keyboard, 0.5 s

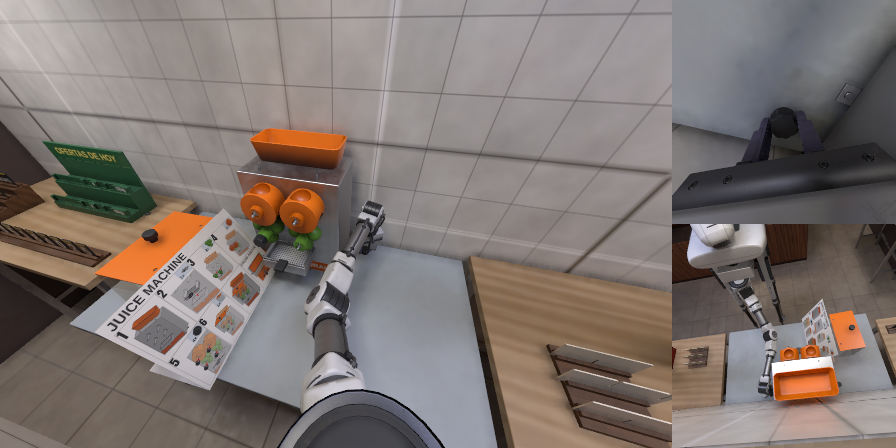R 121 695 644, -2 99 12, -96 1 -29, 35. Base. Camera 714, 0 65 76, 100 0 0

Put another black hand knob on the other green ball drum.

> d31 r64 s30 i12 e19 l1 x10
